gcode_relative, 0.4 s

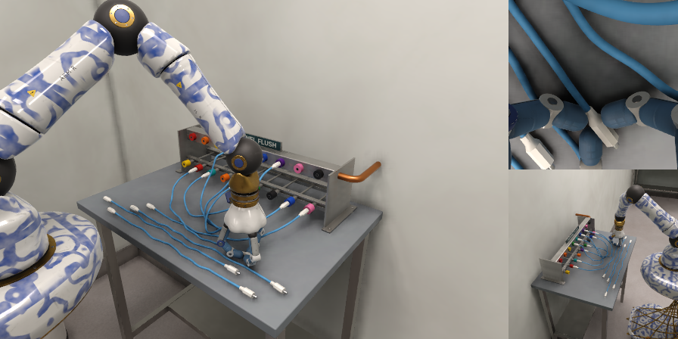R 442 -226 0, 0 0 -100, 55 -83 0, 12, tips 0 -13 131, 14 8 132, -12 5 131. Base. Camera -45 -648 511, 71 58 -41, 63 -78 0

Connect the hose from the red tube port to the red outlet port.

G91 G1 X12.6 Y27.9 Z58.7 A-0.1 B-1.2 C4.5 S0.0
M100 (thumb) 0.0 1.3 -0.6
M100 (index) -0.9 -0.5 -0.7
